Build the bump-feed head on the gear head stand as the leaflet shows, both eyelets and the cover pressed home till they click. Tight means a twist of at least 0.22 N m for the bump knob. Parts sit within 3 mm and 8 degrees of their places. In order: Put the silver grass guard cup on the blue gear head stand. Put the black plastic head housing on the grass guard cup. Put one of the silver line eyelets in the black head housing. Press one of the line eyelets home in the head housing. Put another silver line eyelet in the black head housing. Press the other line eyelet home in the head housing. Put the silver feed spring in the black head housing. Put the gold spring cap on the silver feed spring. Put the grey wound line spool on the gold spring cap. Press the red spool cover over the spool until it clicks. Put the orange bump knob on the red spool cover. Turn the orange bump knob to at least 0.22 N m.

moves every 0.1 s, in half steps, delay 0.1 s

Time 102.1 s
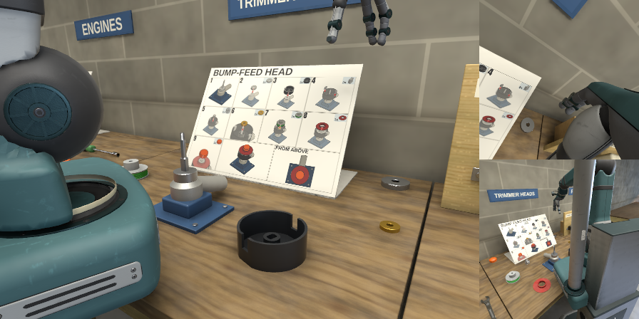C517 R549491394500600500584500554096t515488623i521606624m504606625e454426328

hold
R511516504499498498500
R525538514498496497500
R540564520495492496500
R549578525494490495500
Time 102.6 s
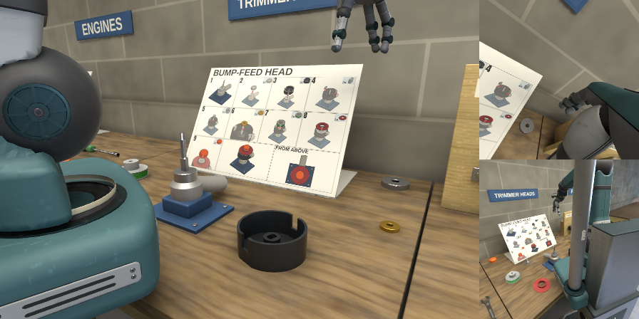C517 R553496396501600499583499556096t515488623i521606624m504606625e456426329

R552586526494490495500
R552588526494490495500
R551590524495490494500
R551592524495490494500
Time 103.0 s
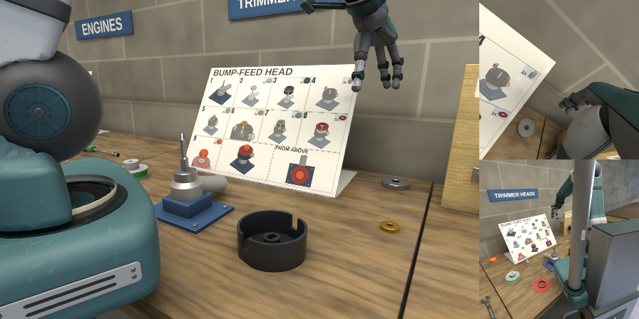C517 R564514401504600494579500562096t515488623i521606624m504606625e470429338

R548592524495490494500
R545592523494490492500
R541594521494488492500
R539596518494488492500
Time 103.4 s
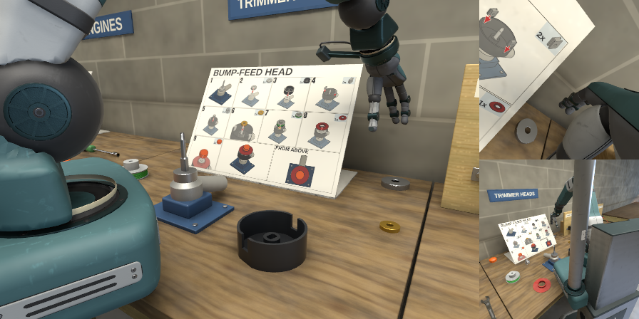C517 R574533406509599490574500568096t515488623i521606624m504606625e484436346

R535596516495490494500
R528594514495490494500
R518582511496492495500
R509564506496492495500
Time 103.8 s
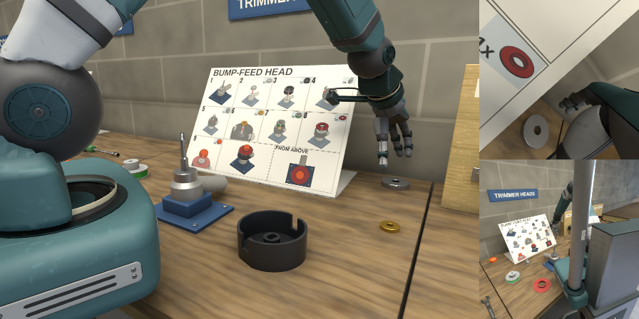C517 R580553409514598487568500573096t515488623i521606624m504606625e496446354

R504538502
R500516500
hold
hold
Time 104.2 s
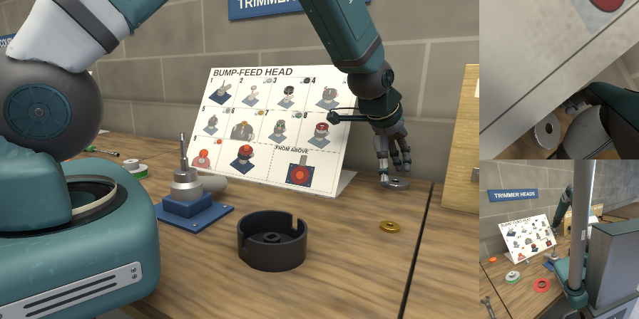C517 R581560409516598486567500575096t515488623i521606624m504606625e500450357

R500502500t500501500i500499500m500499500
R498510501t500505501i500495501m500495500
R497520500t500504501i500494501
R497524500t500508501i500493501m500495500
R499520498t500507500i500494500m500495500
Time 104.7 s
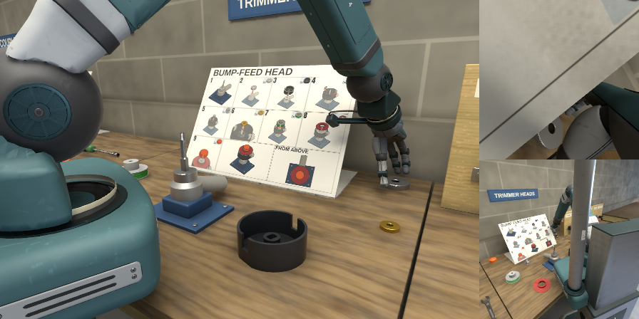C517 R581562409516598486567500575095t515492624i521601625m504603625e501451357

R500510500t500506500i500495500m500495500
Rt500505500i500496500m500495500
Rt500506500i500495500m500495500
Rt500506500i500495500m500495500
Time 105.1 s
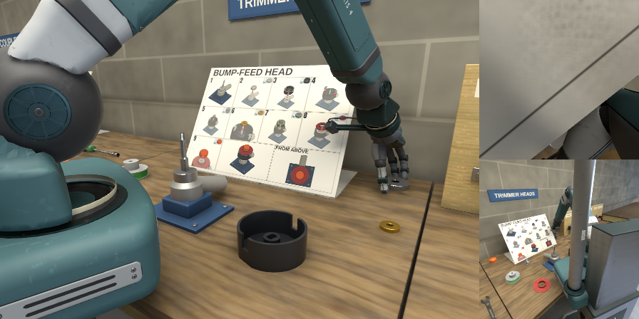C517 R581565409516598486567500575082t515499624i521595625m504597625e502452358

Rt500506500i500495500m500495500
Rt500505500i500495500m500495500
Rt500505500i500495500m500495500
Rt500505500i500495500m500495500
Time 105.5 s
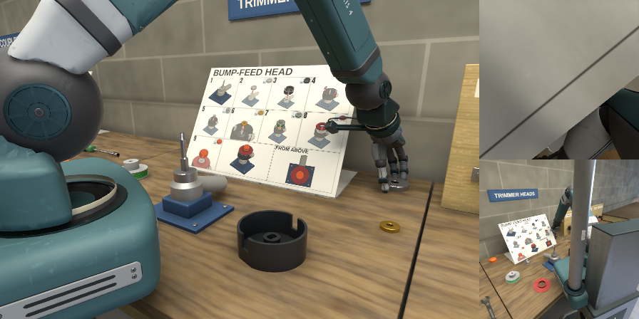C517 R581565409516598486567500575069t515506624i521589625m504591625e502452358

Rt500505500i500495500m500495500
Rt500505500i500495500m500495500
Rt500504500i500495500m500495500
Rt500504500i500495500m500495500
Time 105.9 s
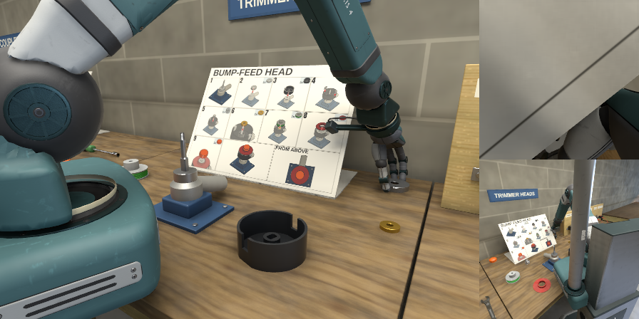C517 R581565409516598486567500575058t515511624i521583625m504585625e502452358

Rt500499500i500495500m500495500
Rt500503500i500498500m500499500
Rt500511499i500494499m500498499
Rt501520498i500491499m500496499
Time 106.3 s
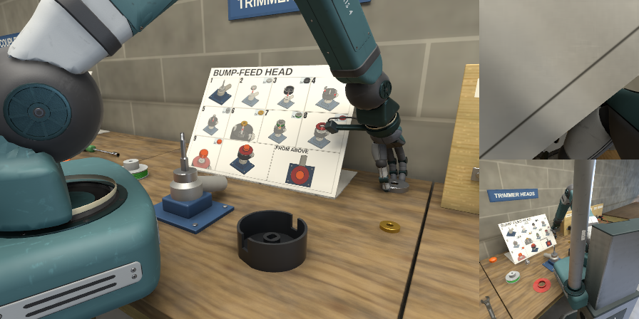C517 R581565409516598486567500575054t515511624i521580625m504581625e502452358

Rt501521497i500489499m500494499
Rt501521497i500487499m500492499
Ri499486498
hold
hold
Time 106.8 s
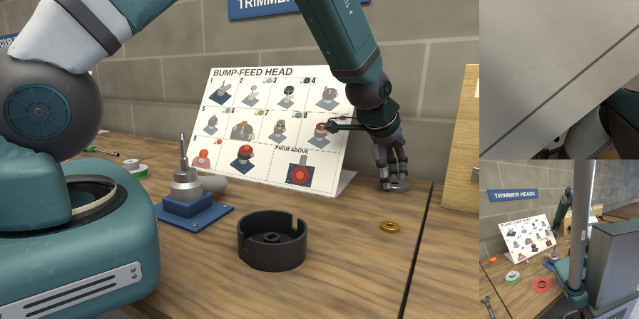C517 R581565409516598486567500575051t515515624i521579625m504581625e502452358

R498480491
R497458482500502500500
R488432464500504500500
R476420448500506500500
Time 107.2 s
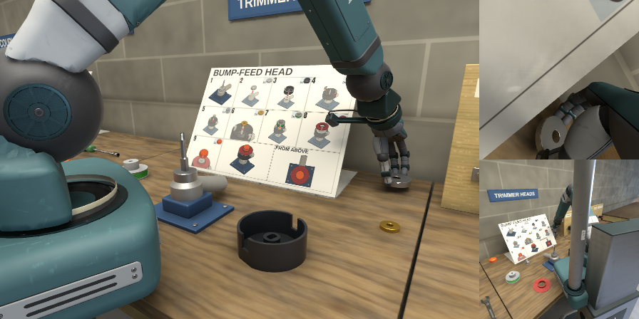C517 R580559407516598486567500574051t515514625i521579625m504581625e500450356

R461416445
R448416451
R435420461
R425424474500498503500
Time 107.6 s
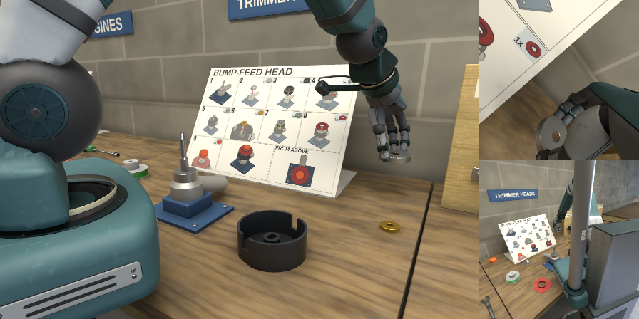C517 R571542397516598485569499572051t515514625i521579625m504581625e487438347

R415430487500494503500
R408438497498490501500
R403446508498486501500
R400452520498482501500
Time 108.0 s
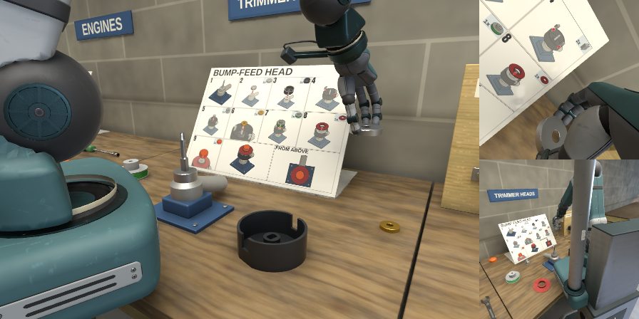C517 R553528394517598486565500576051t515514625i521579625m504581625e469429337

R400460533500480500500
R401466545501478502500
R403476558500476503500
R412484569500474503500
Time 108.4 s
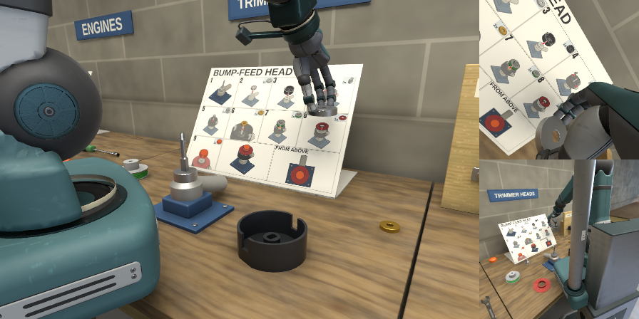C517 R534520400519598489553499585051t515514625i521579625m504581625e455426329

R434498575500476503500
R457506575500480500500
R477508552
R488504524501496502500
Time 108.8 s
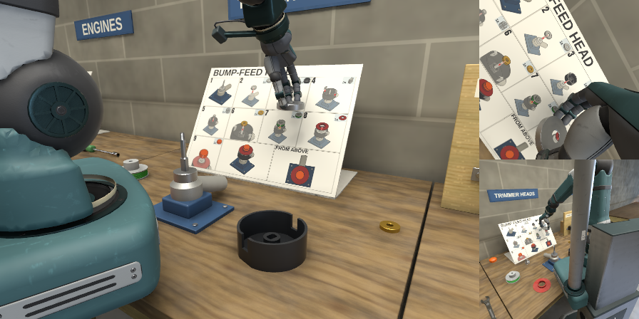C517 R522520414520598491539500592051t515514625i521579625m504581625e454426330

hold
R497498502
hold
B494500500
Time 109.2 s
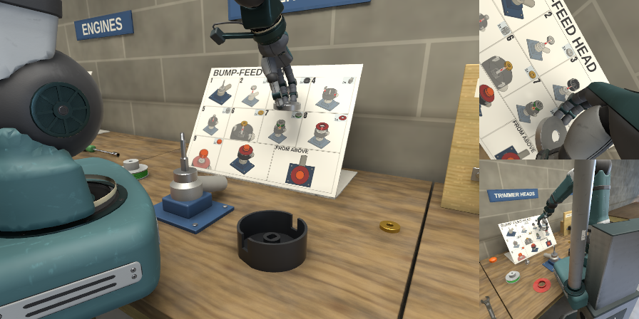C517 R521520415520598492539500592051t515514625i521579625m504581625e455426331

B484500500
B472500500
B461500500
B452500500
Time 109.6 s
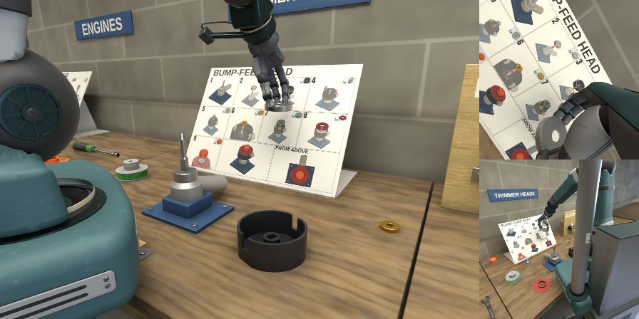C517 R515520411519598492539500592051t515514625i521579625m504581625e450426328

B444500500
B437500499
B433500499
B431500499
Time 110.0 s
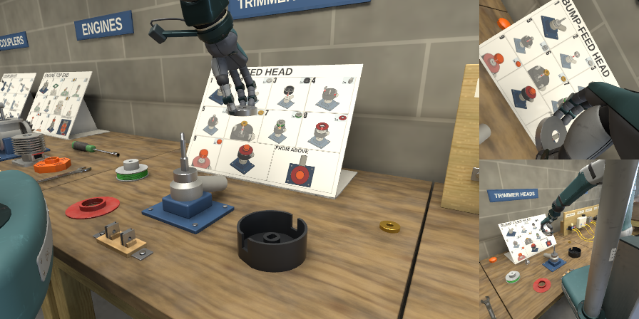C517 R495520398519598492539500592051t515514625i521579625m504581625e431426316

B431500500
B432500500
R500500500 B437500500
B443500500
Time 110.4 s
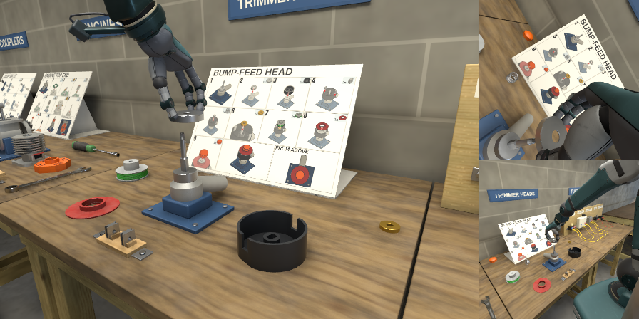C517 R473520385520598492539500592051t515514625i521579625m504581625e407426300

B452500500
B461500500
B472500500
B483500500
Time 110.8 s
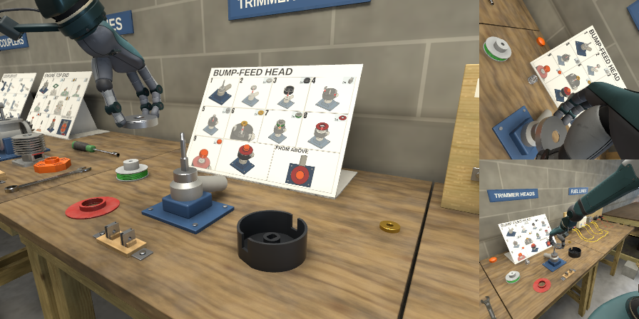C517 R456520373520598492539500592051t515514625i521579625m504581625e389426289

hold
hold
hold
hold
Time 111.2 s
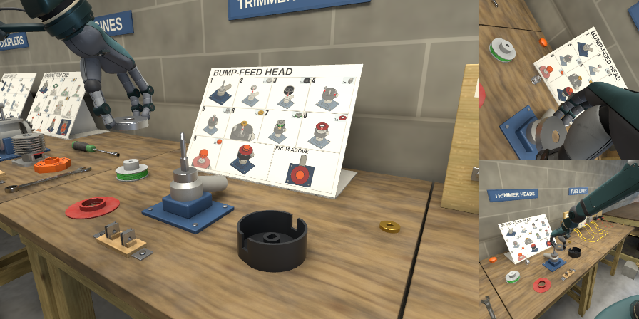C517 R452520371520598492539500592051t515514625i521579625m504581625e385426287

hold
hold
R526502518499500498500
R551502534
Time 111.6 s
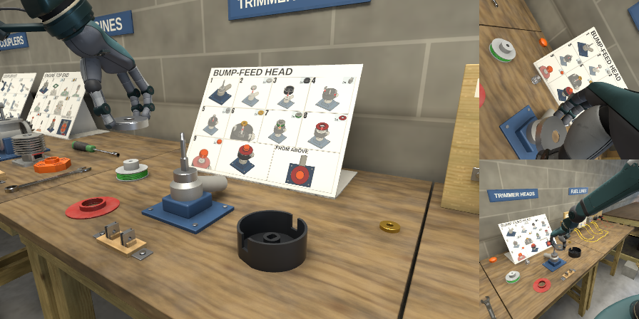C517 R453520371520598492539500592051t515514625i521579625m504581625e386426287

R572508549496502498500
R575510549
R562514539498500497500
R545516526
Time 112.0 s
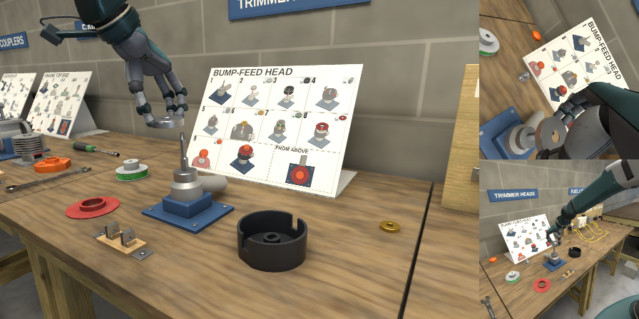C517 R467522381520597489540502592051t515514625i521579625m504581625e395429298

R522512513
R508504504
hold
hold
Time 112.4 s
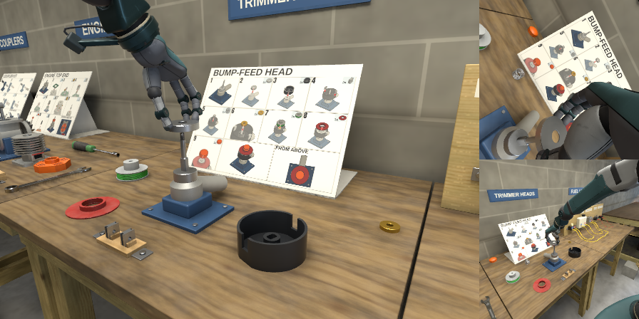C517 R471524384521597489540502592051t515514625i521579625m504581625e400431303

R499500498498500501500
R497504500497500502500
R497516500
R498528501
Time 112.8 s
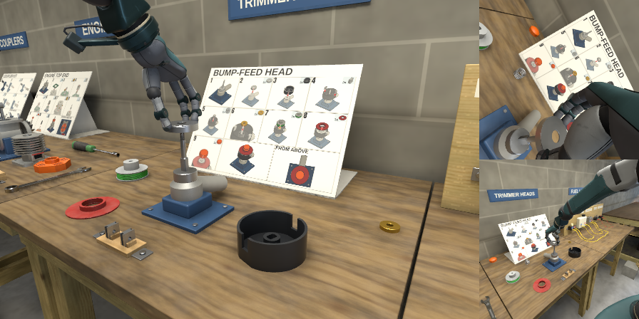C517 R471525384520597488540503592051t515514625i521579625m504581625e400431303

R500538500
R500542500
R500542500
R500542500
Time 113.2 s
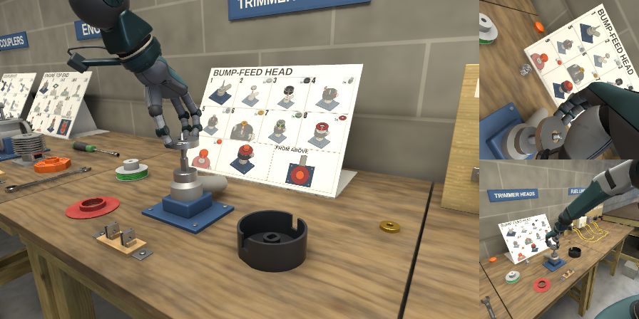C517 R471533384520597488540503592051t515514625i521579625m504581625e402432306

R499544498
R500544500
R500540500
R500534500
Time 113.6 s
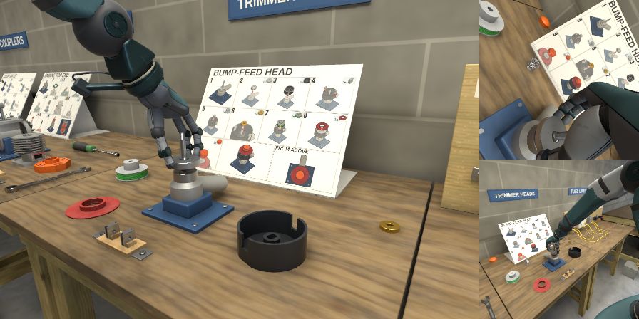C517 R471542384520597488540503592051t515514625i521579625m504581625e405435309

R499522498
hold
hold
hold
R500500500t500511499i500494500m501496500
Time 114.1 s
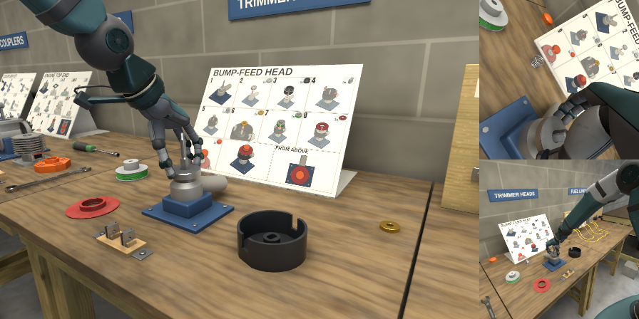C517 R471545383520597488540503592051t515514625i521579625m504581625e407436311

Rt500501500i500499500m500499500
Rt500498500i500502500m500502500
Rt500496500i500504500m500504500
Rt500492500i500508500m500508500
